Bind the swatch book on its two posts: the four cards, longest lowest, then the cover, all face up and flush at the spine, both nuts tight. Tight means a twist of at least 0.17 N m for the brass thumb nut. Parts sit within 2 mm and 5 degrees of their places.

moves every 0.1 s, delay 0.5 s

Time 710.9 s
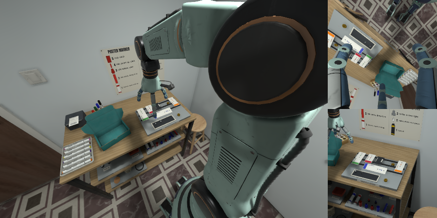C545 R486593352500600500422500437142t500418647i571541647m429541647e529511278

hold
B502498500
B506491500
B513483500
B518476500
B522472500
B523470500
B522471499
B518475499
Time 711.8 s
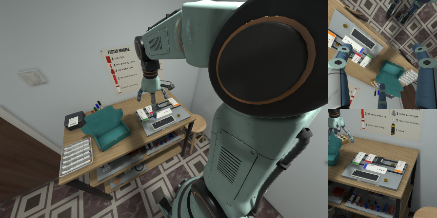C545 R486590357500600500423500437142t500418647i571541647m429541647e529509284

B513481500
B508490500
hold
hold
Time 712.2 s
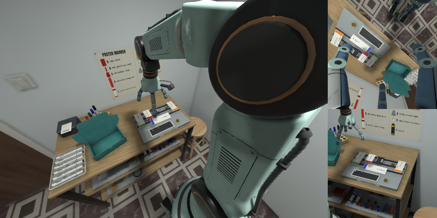C545 R486594356500600499422500437142t500418647i571541647m429541647e528512280

hold
hold
hold
hold
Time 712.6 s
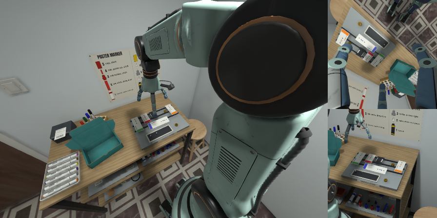C545 R490596354500600499422500437142t500418647i571541647m429541647e533514280

hold
hold
hold
hold
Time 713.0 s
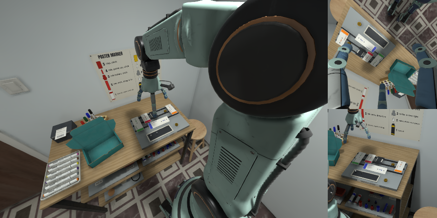C545 R490596354500600499422500437142t500418647i571541647m429541647e533514281

hold
hold
hold
hold
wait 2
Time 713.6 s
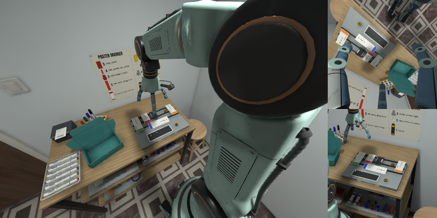C545 R490596354500600499422500437142t500418647i571541647m429541647e533514280

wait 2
R500501500500502500500t500511500i491495500m509495500
R501502501500504500500t500512500i490494500m510494500
R501505503500509499500t500511499i491495499m509495499
R502508505500516499500t500507499i491495499m509495499
R503513507500525499500t500506500i490494500m510495500
R504516509500533499500t500505500i489494500m511494500
R505519511499539498500t500506500i489494500m511494500
R506522513499543498500t500507500i490494500m510494500
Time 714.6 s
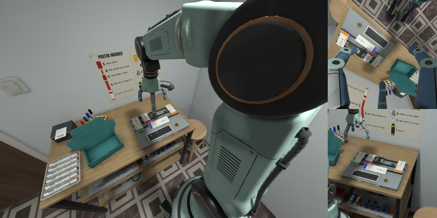C545 R491596354500600499419500441127t500429647i562536647m438536647e533514281

R507522513499544498500t500508500i490494500m510494500
R507522512498545498500t500508500i490494496m510494496
R506522513498545499500t500509500i496497500m504497500
R506523513498545499500t500509500i496498497m504497497
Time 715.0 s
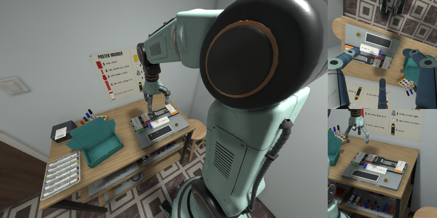C545 R492602358502600499402502479104t500437647i550529647m450529647e531515284

R507522513498545499500t500510498i498499498
R507522513498545500500t500503500i494497498m506496498
R507522513498546500500t500513498i483490493m517490493
R507522513498545500500t500506499i496498499m504498499
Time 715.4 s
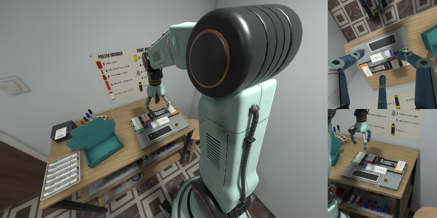C545 R495612363503600494411506544078t500446646i538522645m462522645e528518292

R507522513498546501500t500514496i489494496m510494496
R507522512498546502500t500497498i510506503m490506503
R507522512499545502500i509505502
R507523512499545502500
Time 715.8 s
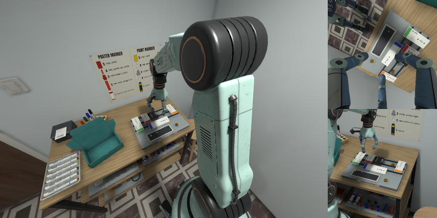C545 R498622369499599490458509590065t500456646i533519643m467519643e526521300

R506523511499545502500
R506522512499546502500m499501500
R507522512500545503500
R507522512501545503500
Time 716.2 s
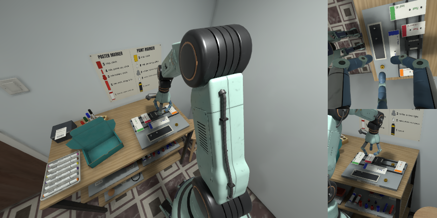C545 R501632374490599490526512596052t500464643i528516641m472516641e527524307

R506522511501544502500
R506522511501545502500
R506521511501542502500
R505521510502539502500
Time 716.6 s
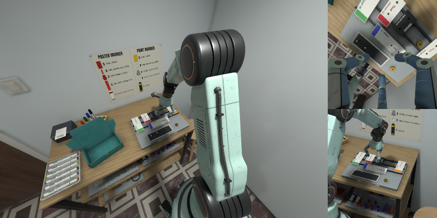C545 R503642380483599498580515558065t500460643i535520642m465520643e528527312

R503520509502532501500
R502519507501524501500
R501518506501516500500
R499516505501509500500
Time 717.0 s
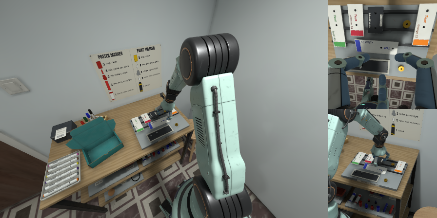C545 R506651385483598511598518495065t500460643i535520642m465520643e528529316

R499514504501504500500
R499512503
R499510502500500500500
R499507501
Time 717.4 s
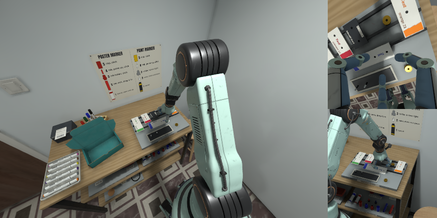C545 R508660389488597519587520454065t500460643i535520642m465520643e526532320

R499504501
hold
R500500500
hold
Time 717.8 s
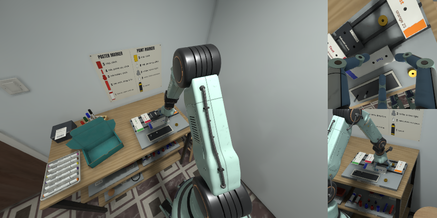C545 R507666391489597521584520449065t500460643i535520642m465520643e525536324

hold
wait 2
R500501500
R500502500499500500500
R500503501498500499500
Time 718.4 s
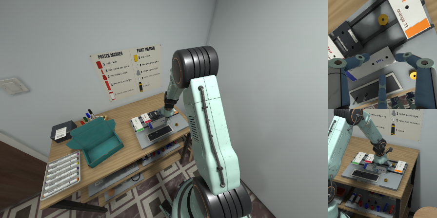C545 R507668391489597520584520449065t500460643i535520642m465520643e524537326

R499505501498500499500
R499507501498500499500
R499507501497500499500
R499507501497500499500
R499506501497500499500
R499504501
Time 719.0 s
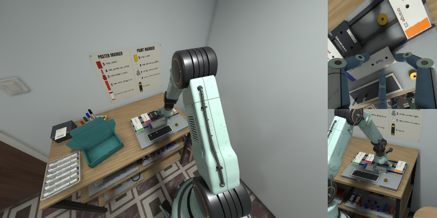C545 R507669391490598519584519449065t500460643i535520642m465520643e524538326

hold
hold
hold
hold
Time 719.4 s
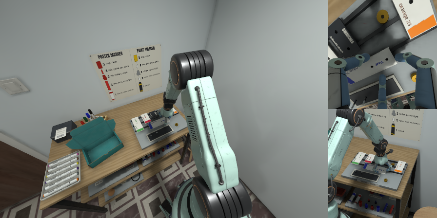C545 R506672391491599515584515448065t500460643i535520642m465520643e523541329

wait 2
R500502500
R500503500499500499500
hold
R499502500
hold
R500501500
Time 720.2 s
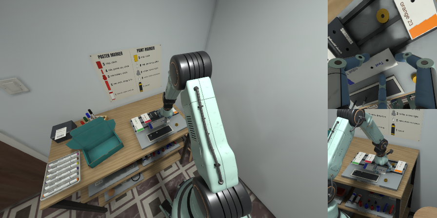C545 R506672392491599514584515448065t500460643i535520642m465520643e523542330

R501500499
hold
R500500500499500500500
R500501500498500499500
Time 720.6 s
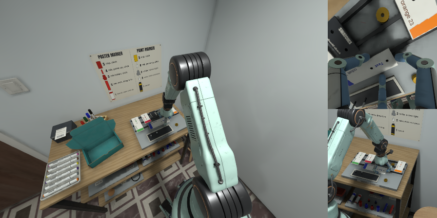C545 R506673391492599513584513448065t500460643i535520642m465520643e523543330

R500501500498500499500
R500501500498500499500
R500501501498500499500
R500500500498500499500
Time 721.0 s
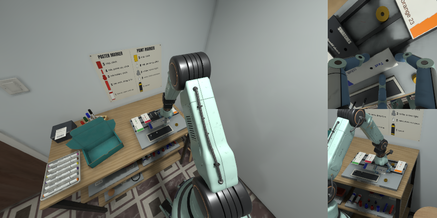C545 R506674391492599513584513448065t500460643i535520642m465520643e523543330

R500500500
hold
hold
hold
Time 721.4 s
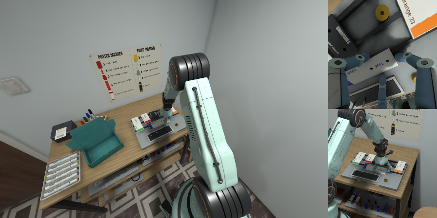C545 R506674391493599510585511448065t500460643i535520642m465520643e522544331

hold
hold
R500501500
hold
R500501500
R500502500501500500500
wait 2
Rm499501500
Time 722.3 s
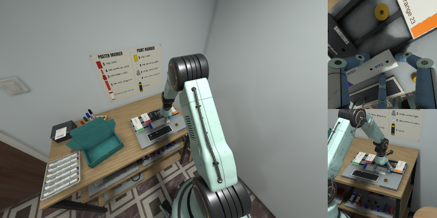C545 R506674391494599508585509448065t500460643i535520642m465520643e522544332

Rt500503496i496498494m504498494
Rt500504494
Rt500505494i496498494m504498494
Rt500502499i496498495m499500501
Rt500497504i496497496
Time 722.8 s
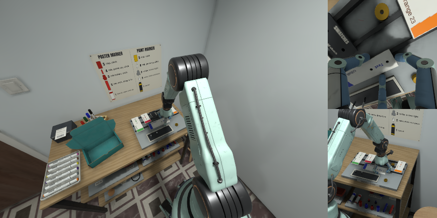C545 R506674391494599509585509448064t500460643i535520642m465520642e522544332

Ri496497497
Ri496498499
Ri495498500
Ri496498500
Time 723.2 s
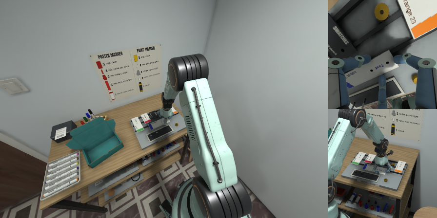C545 R506675391494599509585510448055t500464637i530518636m470518636e522544332

Ri496497500
Ri496497500
Ri496497500
Ri496498500
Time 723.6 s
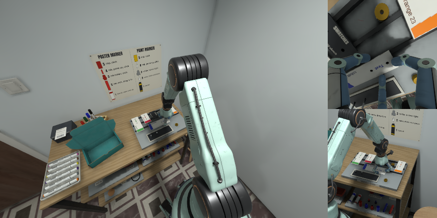C545 R506675391494599509585510448055t500461641i526515632m468518638e522544332

Ri496498500
Ri496498500
Ri496498500
Ri496497500
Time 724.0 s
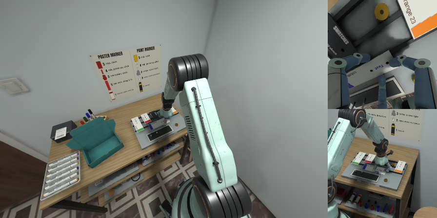C545 R506675391494599509585510448051t500461641i521512633m468518638e522544332

Ri496497500
Ri496497500
Ri495498500
Ri495498500
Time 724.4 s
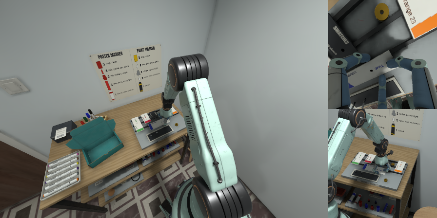C545 R506675391494599509585510448047t500461641i516509633m468518638e522544332

Ri495498500
Ri495497500
Rt500505497i499499498m502499499
Rt500510492i497498497m506497498
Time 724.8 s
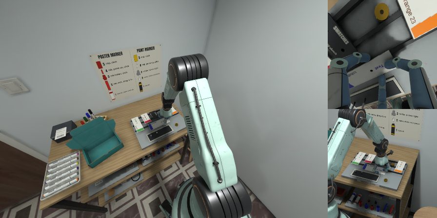C545 R506675391494599509585510448044t500461641i512506633m468518638e522544332

Rt500509491m506497497
Rm504498498
Rt500505498i500500502m501499496
Rt500507500i500500502
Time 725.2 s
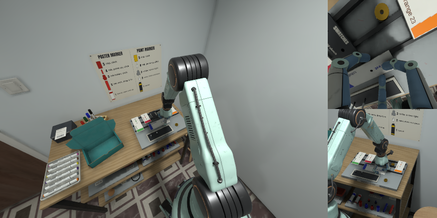C545 R506675391494599509585510448040t500461641i506504633m468518638e522544332

Rt500504501m501500498
Rt500506500m505497499
Rt500506500
Rt500506500m505497500
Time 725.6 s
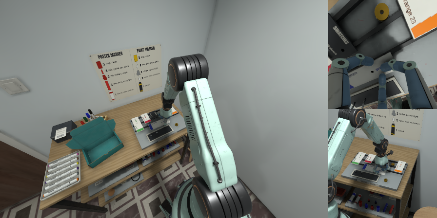C545 R506675391494599509585510448027t500471632i503502630m473515636e522544332

Rt500505500m504498500
Rt500505500m504498500
Rt500505500m505498500
Rt500505500m504497500
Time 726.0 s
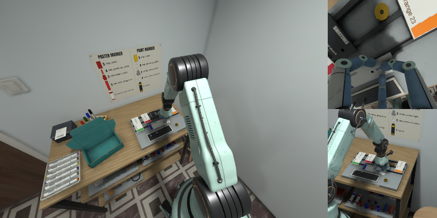C545 R506675391494599509585510448022t500477633i504502632m475514633e522544332

Rt500505500m504497500
Rt500505500m504497500
Rt500505500m505498500
Rt500505500m505498500
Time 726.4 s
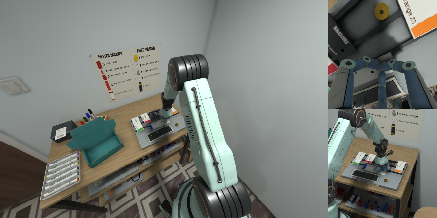C545 R506675391494599509585510448012t500484633i504502632m481511633e522544332

Rt500505499m505498500
Rm505497500
Rm505497499
Rm505497499
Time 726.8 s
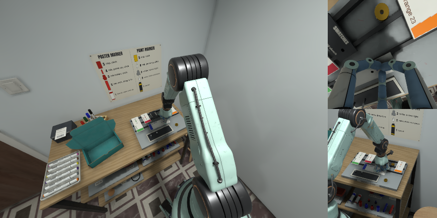C545 R506675391494599509585510448005t500490633i503503633m486508633e522544332

R500501500m502499498
Rt500504497i496496497m504498497
hold
Ri496497497
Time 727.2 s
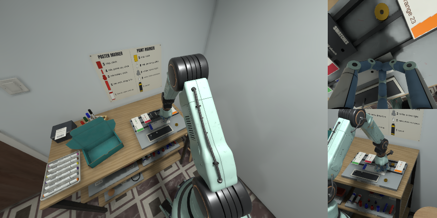C545 R506675391494599509585510448000t500493634i504505634m490506633e522544332

hold
hold
Rt500503497
Ri497497497
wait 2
Rt500502498i498498497m503498497
Rt500494500i505502499m497502499
Rt500483500i516509500m487507500
Rt500477500i521512500m483510500
Rt500482500i517510500m485508500
hold
Ri504502500
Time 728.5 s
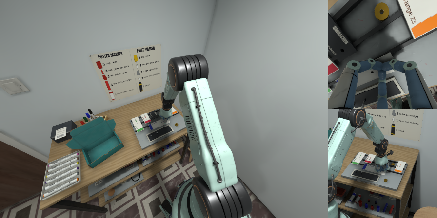C545 R506675391494599509585510448000t500493633i505504633m492505633e522544332

Rt500499500m499501500
Rt500501499
Ri500499500
hold
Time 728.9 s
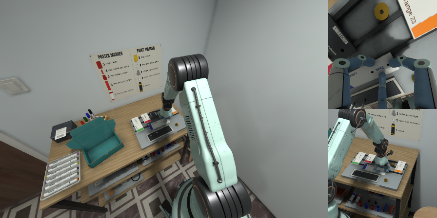C545 R506675391494599509585510448039t500471633i523514633m477513633e522544332

hold
R500499500
R499498500
R499496500499496500500
R498495500498492499500
R497496500497487498500
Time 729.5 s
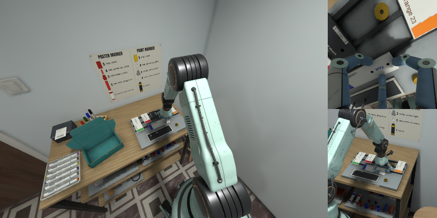C545 R506675391494599509585510448046t500469632i527516633m474515633e522544332

R496498499495483498500
R495499499495481497500
R495499498495480497500
R496499498496481497500
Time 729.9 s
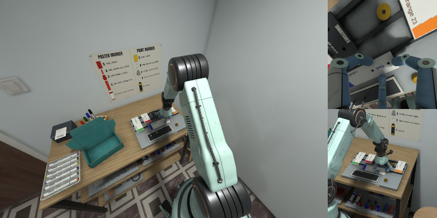C545 R506674391494600508587509451045t500469632i527515633m474515633e522544332

R496500499496482497500
R496502499497487498500
R498503500498493499500
R500504500499497499500
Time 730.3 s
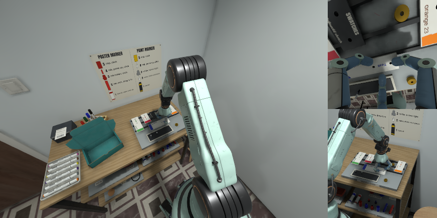C545 R504673391497600500597503474045t500469632i527515633m474515633e521546333

R500504500
R499503500
R500502500
R500502500
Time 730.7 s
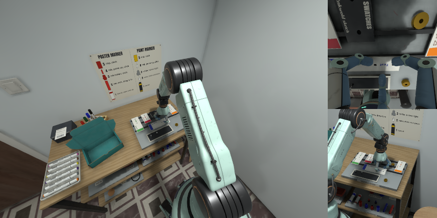C545 R503673390501600495600499497045t500469632i527515633m474515633e519548334

hold
hold
hold
hold
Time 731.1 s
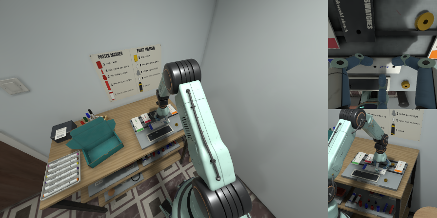C545 R503674390502600494600498498045t500469632i526515633m474515633e518549335

R500501501500498500500
R500501501501496500500
R498501502501495500500
R497501503500493500500i501500501
R497501504499490500500
R497501504499489501500i502500501
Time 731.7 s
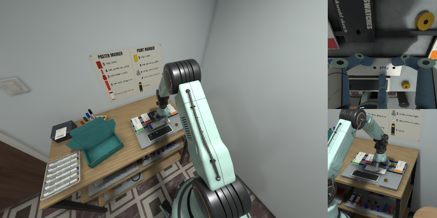C545 R503675390502600495600498499045t500469632i526515632m474515633e518549335

R497501503500489501500
R496501502500489501500
R496501502500488500500i502500502
R496501503500488500500i502500502
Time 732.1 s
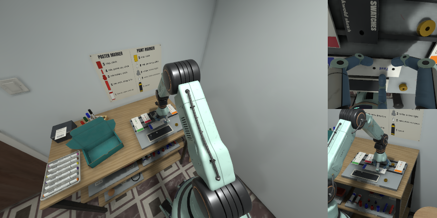C545 R502675391502600495600498508045t500469632i525515632m474515633e518550335

R497501502500490501500i500501500
R498501501499492501500i499500499
R498501501499494500500t500502500i496498497m504498498
R498501501500496500500t500506498i492495495m508495496
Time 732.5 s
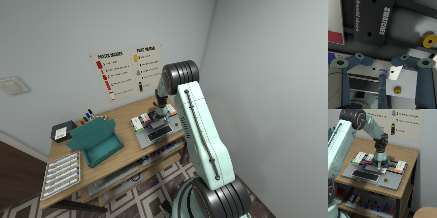C545 R501675392502600495597499525045t500469632i526515632m474515633e517551336

Rt500504499i493496497m506496497
Rt500497502i503502502m496502502
Rt500495502m494504503
hold
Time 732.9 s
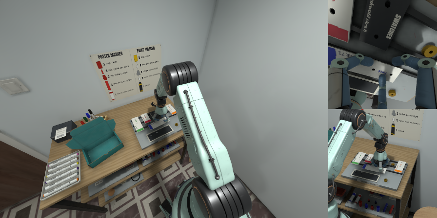C545 R499675393502600495592500539045t500470632i527516633m474515632e517552336

Rt500497502
Rt500497501
hold
R500501501t500497501
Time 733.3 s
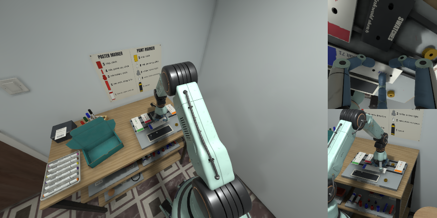C545 R499675393502600495591500541037t500473631i523513631m477513631e517552336

hold
R500501502t500499502
R499501503501500500500
R499501504
R500501504501500500500
R500501505501500501500m499500501
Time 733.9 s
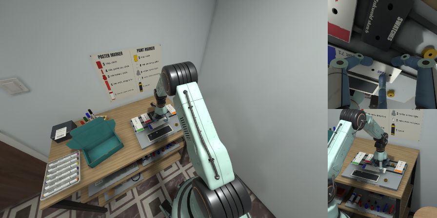C545 R499675393502600495591500541046t500469632i526515633m474515632e517552336

R499501505
R499501504501500500500
R500501504
R500501504501500500500t500501499
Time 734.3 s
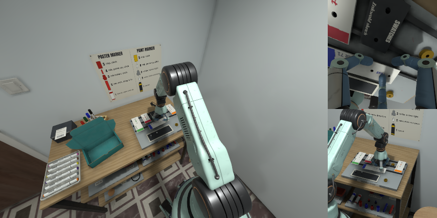C545 R499675395502600496591500541045t500469633i526515633m474515632e517552337

R499501504501500501500
R499501503m501501500
Rm502501500
R500501501
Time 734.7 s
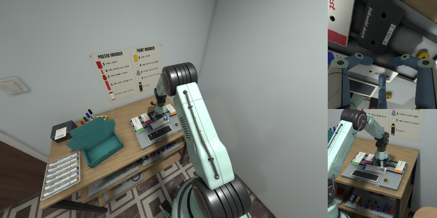C545 R498675396501600497591500541046t500468634i526515633m473515633e517553337

R500501501
hold
hold
hold
